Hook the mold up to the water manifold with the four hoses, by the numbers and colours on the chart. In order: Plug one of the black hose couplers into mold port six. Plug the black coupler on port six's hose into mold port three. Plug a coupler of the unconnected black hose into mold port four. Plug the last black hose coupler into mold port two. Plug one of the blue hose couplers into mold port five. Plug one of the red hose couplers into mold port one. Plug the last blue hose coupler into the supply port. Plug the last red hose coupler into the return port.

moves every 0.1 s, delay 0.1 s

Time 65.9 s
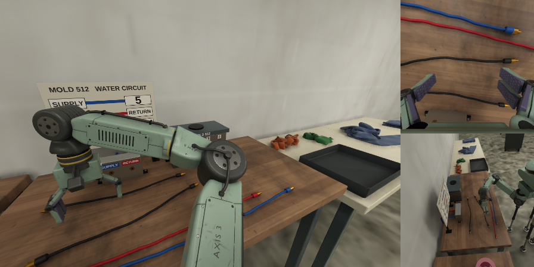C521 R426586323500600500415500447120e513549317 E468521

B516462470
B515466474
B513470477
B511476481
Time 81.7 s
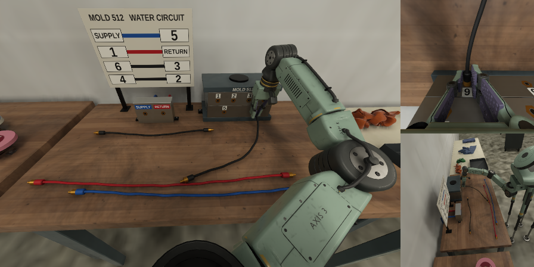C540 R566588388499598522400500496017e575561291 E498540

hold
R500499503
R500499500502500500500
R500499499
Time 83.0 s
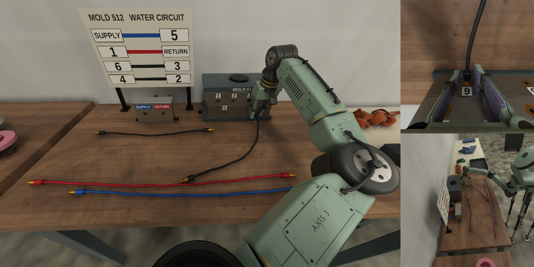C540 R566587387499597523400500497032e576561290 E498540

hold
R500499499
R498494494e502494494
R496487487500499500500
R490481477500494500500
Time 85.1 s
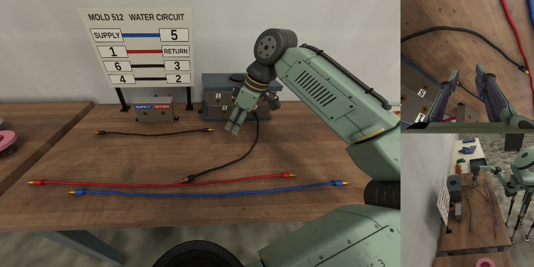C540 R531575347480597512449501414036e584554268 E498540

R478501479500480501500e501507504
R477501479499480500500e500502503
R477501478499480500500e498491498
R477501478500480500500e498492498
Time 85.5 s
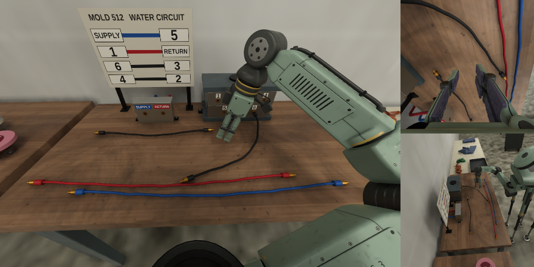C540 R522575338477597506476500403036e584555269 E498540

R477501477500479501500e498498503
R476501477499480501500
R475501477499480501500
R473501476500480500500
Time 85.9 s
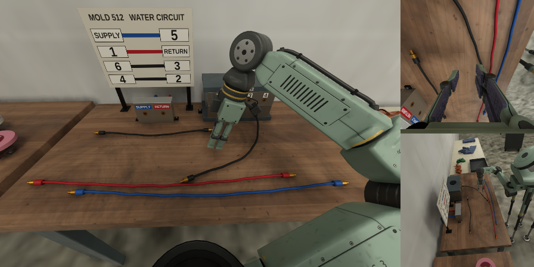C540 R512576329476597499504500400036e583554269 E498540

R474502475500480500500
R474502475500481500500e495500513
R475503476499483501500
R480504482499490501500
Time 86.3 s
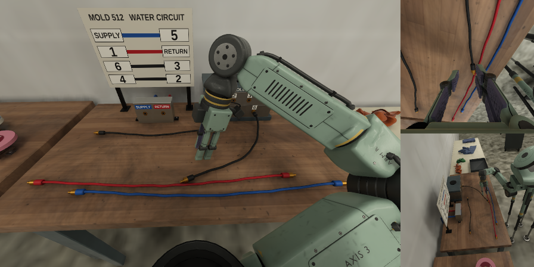C540 R501577318478597493532501405036e582556275 E498540

R486504488499495500500
R494503494
hold
hold
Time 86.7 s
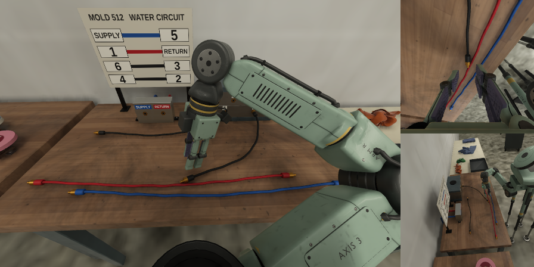C540 R495578313479597490542500409036e580555279 E498540

hold
R499509501502500497500
R498519501504500492500e497493502
R497527501506500488500e494487503
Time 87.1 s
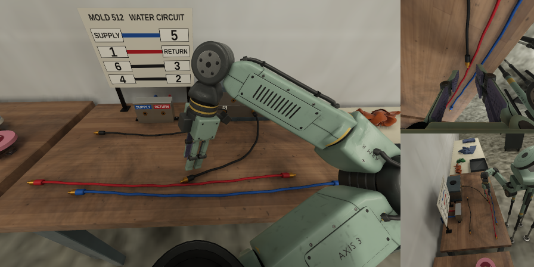C540 R495579313480597491541500409036e580556279 E498540

R498531501506500487500e492486505
R500532501505500489500e495493505
R501528501503500494500e499500503
R500520500
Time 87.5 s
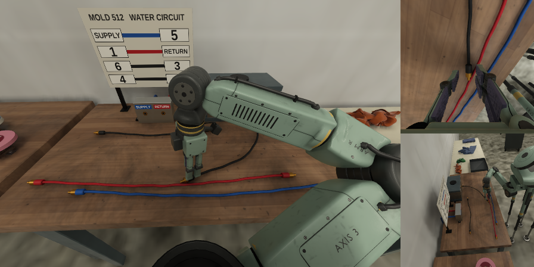C540 R494592313496600498541500409036e578551281 E498540

R500511500500500500492
R499505502
R498501504
R498500504
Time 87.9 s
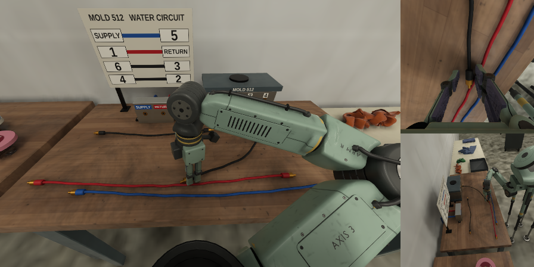C540 R494598314498600499541500409031e578553281 E498540

R498500504
R499500503499500503500
R499501503497500507500
R501503502495500512500
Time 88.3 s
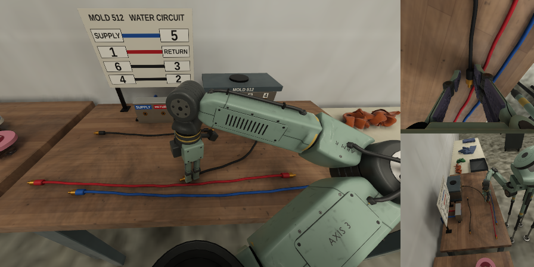C540 R494598315497600498542500409028e578553283 E498540

R502504501494500514500e512528489
R502504501495500511500e510522490
R502503501497500506500e506516495
R501502501499500503500
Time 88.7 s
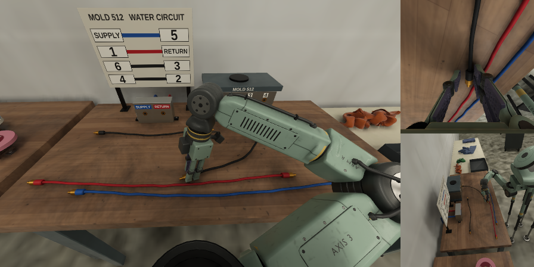C540 R494599316480598491541500409028e582563279 E498540

hold
hold
R500501500500500499472
hold
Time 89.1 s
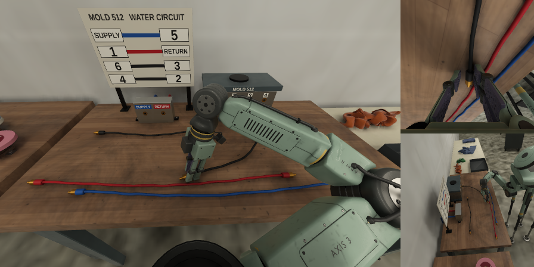C540 R494599316478597490542500409028e583566279 E498540

hold
hold
hold
hold
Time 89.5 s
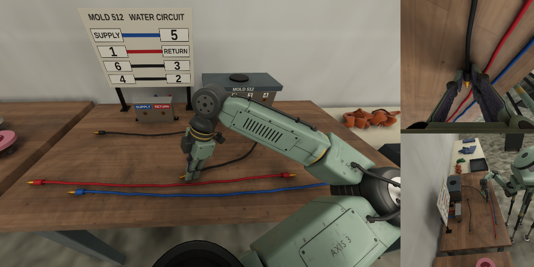C540 R494599316478597490542500409017e583565279 E498540

hold
hold
R501492501
R502483503500502500500
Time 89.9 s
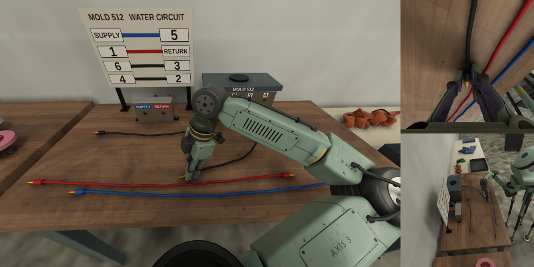C540 R494599316478597490542500409017e583565279 E498540

R507475509500509500500e499483494
R512473515500515500500e500480489
R516476520500519500500e501482487
R518481522500519500500e501486488
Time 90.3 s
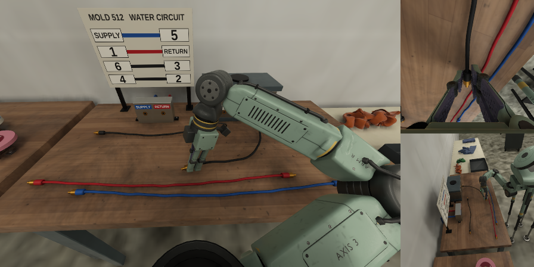C540 R497590319477597492531500405016e583560277 E498540

R520485522500519500500
R521487522501520500500
R521489521501520500500
R520491520500519499500e500488489
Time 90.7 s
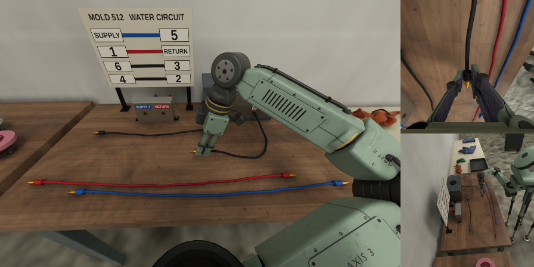C540 R505583328476597499503500400016e583555272 E498540

R520492520500519499500e499487490
R521492521500520499500e499488491
R521492520501520500500e499490492
R520493519500520500500e498490493
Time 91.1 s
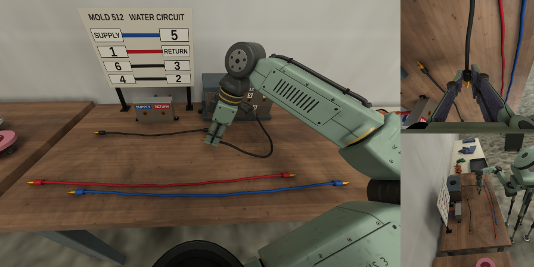C540 R513580337477597505476500403016e583551269 E498540

R520494518500519500500e498490494
R521494519500519500500e497490495
R521494519501519499500
R521494518501520499500e499498501
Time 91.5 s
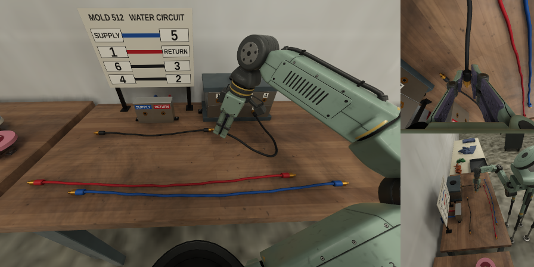C540 R522577345479597511450499413016e582547266 E498540

R521494518500520499500e500504506
R521495518500519500500
R521496519500519500500
R522495519500520499500
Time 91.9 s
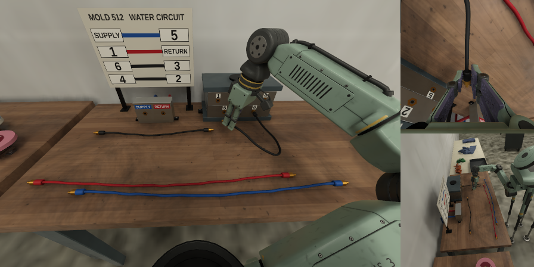C540 R531575352483597517428499431017e581546267 E498540

R523495519500519499500
R524495519501519499500e498502509
R524496519501519500500e499504510
R524496520500520500500
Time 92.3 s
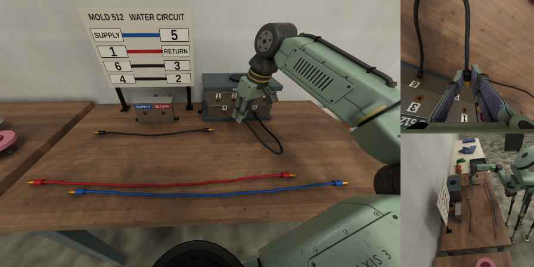C540 R540573360489597520412500453017e580545270 E498540

R526496521500520500500
R525497522500519499500
R525499523501518499500
R522501523501516499500
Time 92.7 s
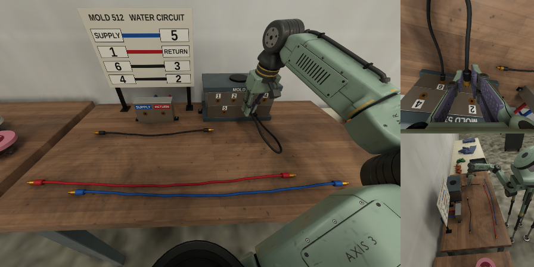C540 R551572369495597522402499480017e578544274 E498540

R515502519501510500500e493497511
R507504515500505500500
R502503508
hold
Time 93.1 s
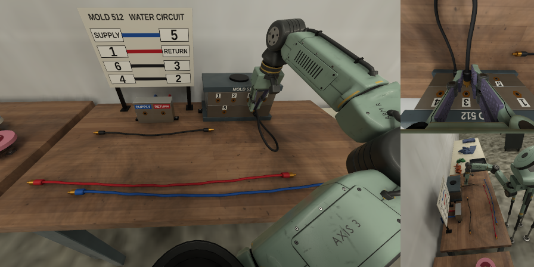C540 R557572377498597523400499496017e575543279 E498540

hold
hold
hold
R500500505
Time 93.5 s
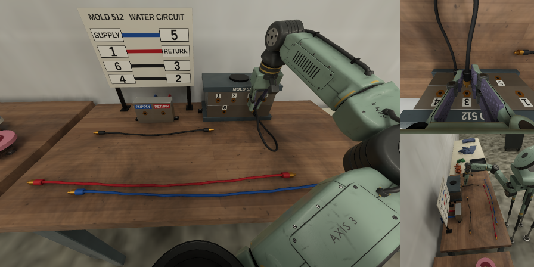C540 R557572378499597523400500496016e575543280 E498540

R499499511
R499500514
R499500513500500499500
R500500511
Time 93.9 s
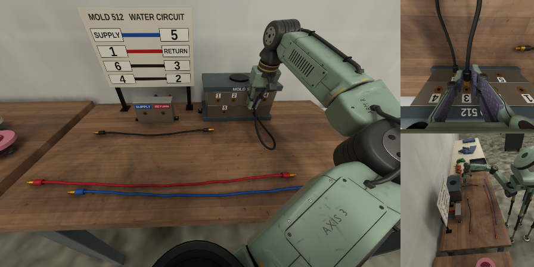C540 R557572382499597523400500496016e573543283 E498540

R500499509
R500500507
R500500506
R500500508
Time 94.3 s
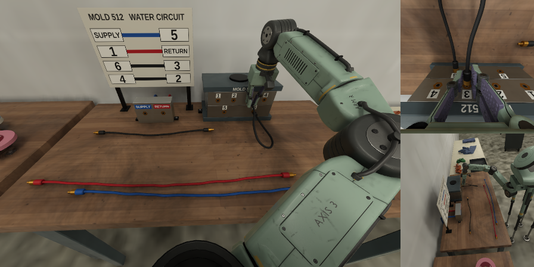C540 R557572385499597523400500496016e571544287 E498540

R499500510
R500500510
R500501510503500500500e498498503
R500501508
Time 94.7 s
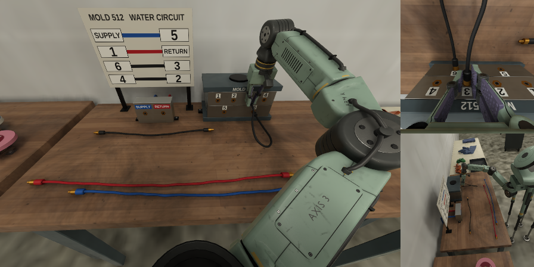C540 R557572388499598522400500496017e569544290 E498540

hold
hold
R500500504502500500500
R500500501501500500500
R500500499
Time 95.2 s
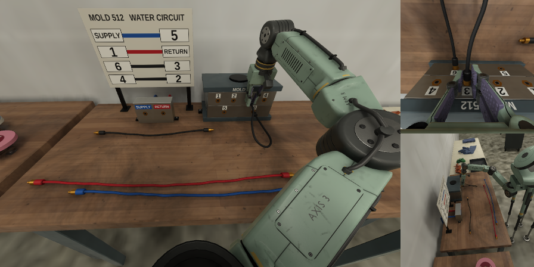C540 R557573388499597522400500495016e569543290 E498540

R500500497
R500499497500500500500
hold
hold
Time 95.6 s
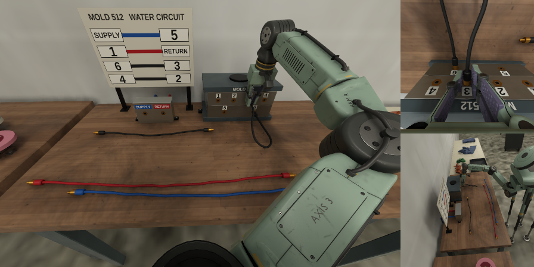C540 R557573387499597523400500496016e570543288 E498540

R500499498499500500519
hold
hold
hold
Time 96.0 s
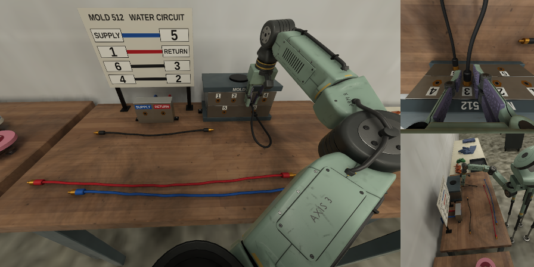C540 R557572387499597523400500496028e570543289 E498540

hold
hold
R500499499
R499494494
R497488488500501500500
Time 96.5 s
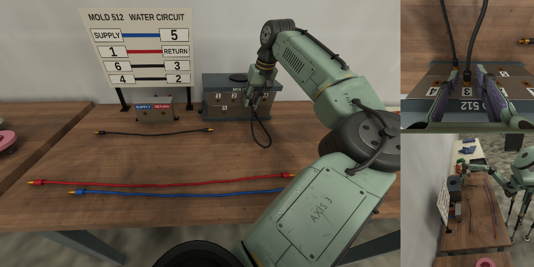C540 R557572386499597522400500496036e569543289 E498540

R491485482500505500500e505497490
R484486479500510500500e506498488
R481491480500515500500
R480496485500518500500
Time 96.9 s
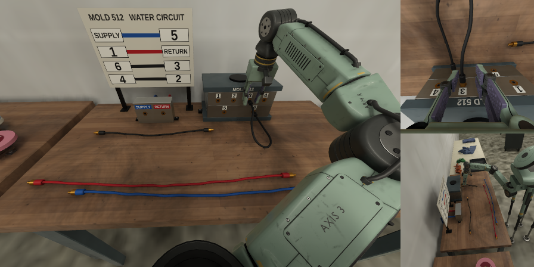C540 R552567379501597523400500506036e571542285 E498540

R480500489500519500500e499497498
R480502491500519500500e499502504
R481502493500519501500
R481502494500519501500
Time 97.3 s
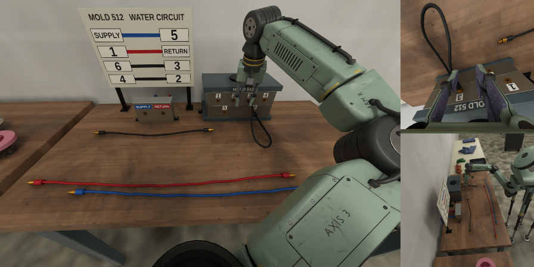C540 R544566375508597522405500532036e571540283 E498540

R481503494500519500500
R480504495500519500500
R481504496500519500500e492497509
R481504497500518500500e493503514
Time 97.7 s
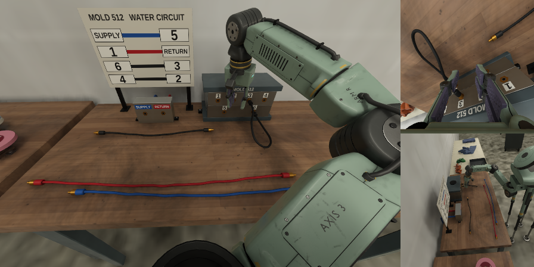C540 R536568372513597520417500556036e569538285 E498540

R482505498500518500500
R481505498500519500500
R481504498500519500500
R481504499500518500500
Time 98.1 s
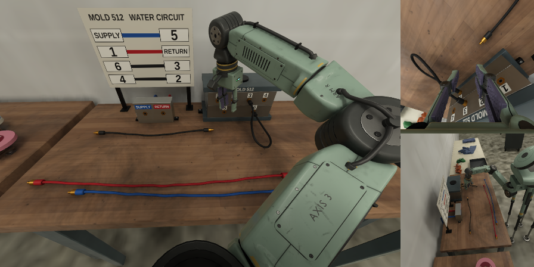C540 R529570371518597516435500576036e566538290 E498540

R481505500500519500500
R481506500500519500500
R480506501500519500500e485493511
R480506501500518500500e484493511
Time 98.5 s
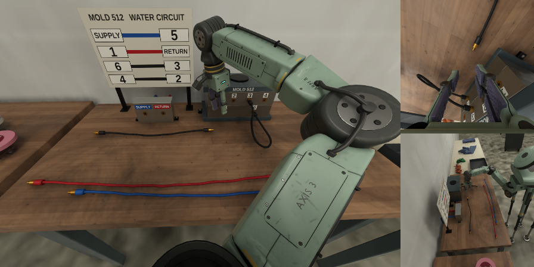C540 R521572371522597510458500591036e560536294 E498540

R479506502500518500500e484495512
R479507503500518500500e483498514
R479508504500518500500e483499514
R480508504501515500500
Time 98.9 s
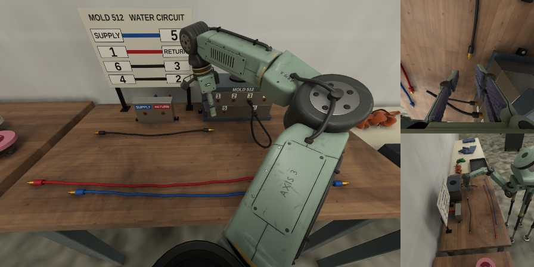C540 R512575372524597504483500599036e553533300 E498540

R484508504501510500500
R488508504
R494505503500501501500
R498502501
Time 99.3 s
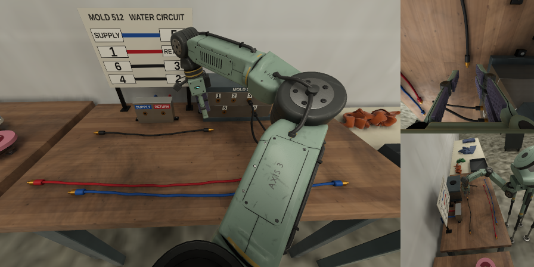C540 R506578374525597501495500600036e548534304 E498540

hold
hold
R501510500
R502521499500499501500
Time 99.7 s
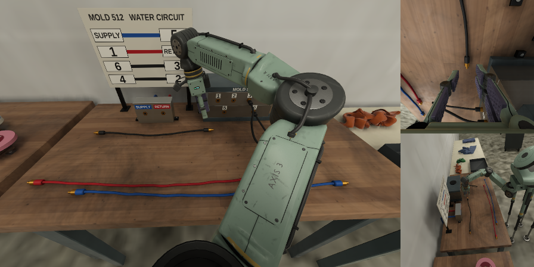C540 R506578374524597501495500600036e548534305 E498540

R503532499e511512500
R502537500500499502500e511514501
R500537500e509515503
R500531500500499501500e507513503
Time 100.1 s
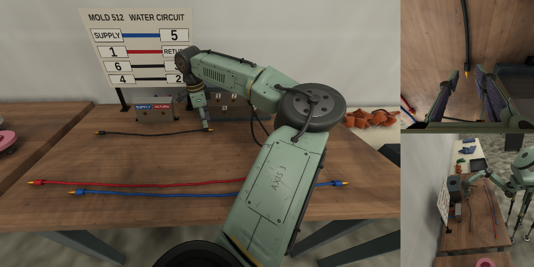C540 R507592374522598502494500600036e552539305 E498540

R500520500
R500511500
R500504500
hold
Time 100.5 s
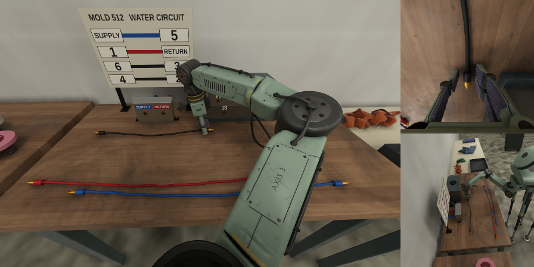C540 R506599374522598502493500600036e554543306 E498540

hold
R501501500499500500464
hold
hold
hold
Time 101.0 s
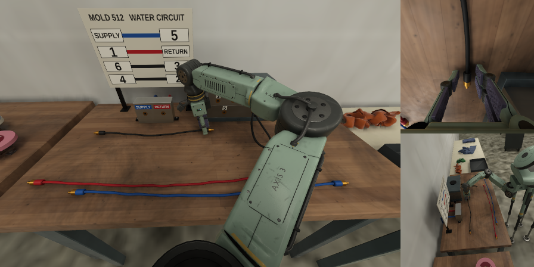C540 R507599374522598501493500600032e554544306 E498540

hold
hold
hold
hold
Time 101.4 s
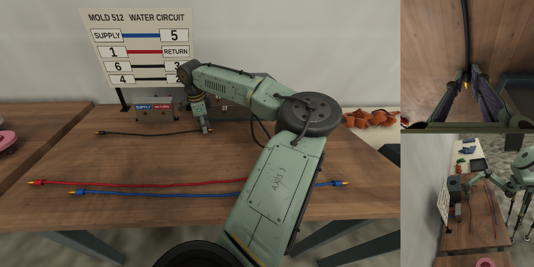C540 R507599374522598501493500600017e554544306 E498540

hold
hold
R502492499500499500500
R505483497500497500500
R515473493501492500500
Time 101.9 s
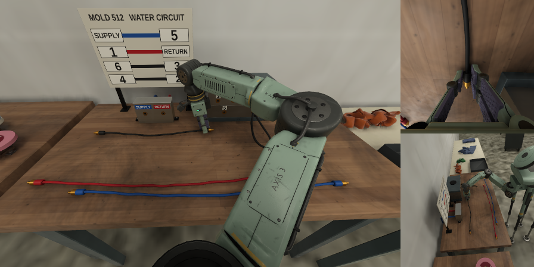C540 R507599373522598501493500600016e554543306 E498540

R525470488500485500500
R532471487500482500500e521490472
R532474489499481500500e519492472
R532476491499480500500
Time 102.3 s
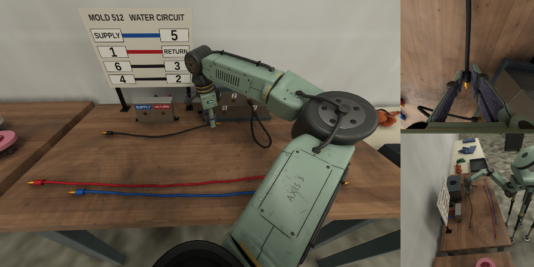C540 R516587370521598506475499597016e560540297 E498540

R531477492500480499500
R531478493500481499500
R529479494500481500500
R529480496500481500500
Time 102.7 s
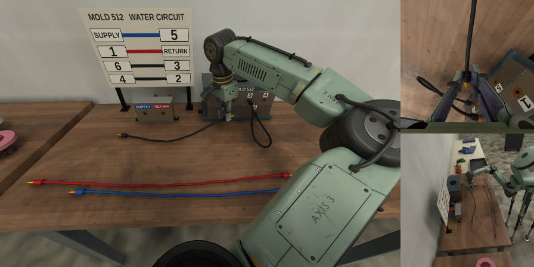C540 R529577366519598512449500586016e568539287 E498540

R530479496500480499500e511501483
R530480497499480499500e509500484
R530481498499480500500
R531482499500481500500
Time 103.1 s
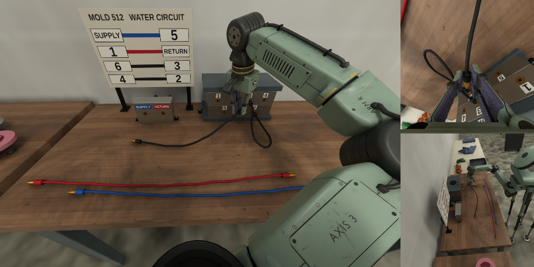C540 R541569364515597516427500569016e573540280 E498540

R532483500500481500500
R533484501500481499500
R534486502500480499500e504503494
R535491505500480499500e503503497
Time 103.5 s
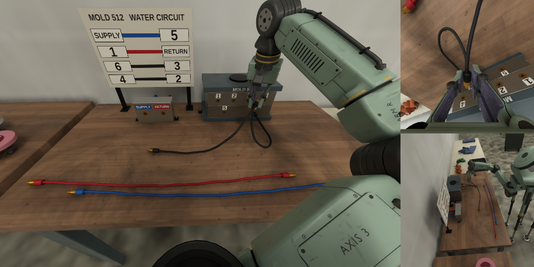C540 R554562364510598519411500546016e576543277 E498540

R536496508500480500500e503506500
R533507514500481500500
R530518518500481499500
R520527521501482499500
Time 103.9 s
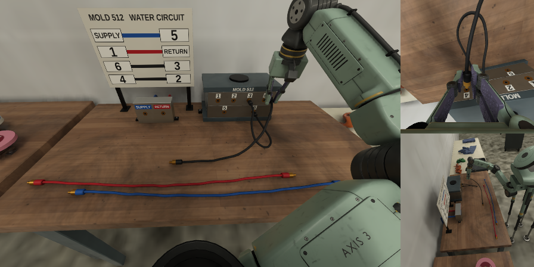C540 R569560368504598521402499520016e577545277 E498540

R512530521501484499500
R505525518500489500500
R501515513500495500500
R499506507
